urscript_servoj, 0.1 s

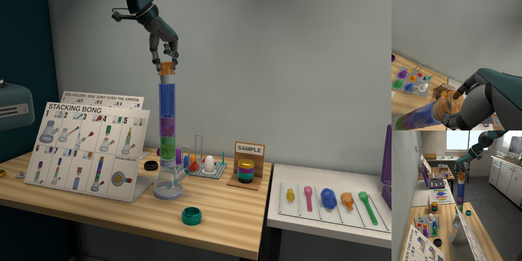R joints 24 3 127 11 -11, 491 -187 415, -1 -12 -99, 96 -27 2, 23, tips 16 19 124, 16 69 125, 7 45 63. Torso joints 804. Base. Camera -213 -715 466, 82 50 -27, 52 -85 2
servoj([0.4266, 0.0601, 2.2197, 0.1851, -0.1934])
rq_move(193)
set_thumb([0.016, 0.019, 0.124])
set_index([0.016, 0.069, 0.125])
set_middle([0.007, 0.045, 0.063])
set_torso([0.804])
set_base([0.000, 0.000, 0.0000])

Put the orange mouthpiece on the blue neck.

servoj([0.4205, 0.0631, 2.2234, 0.1786, -0.1954])
rq_move(233)
set_thumb([0.017, 0.032, 0.122])
set_index([0.017, 0.058, 0.123])
set_middle([0.007, 0.045, 0.062])
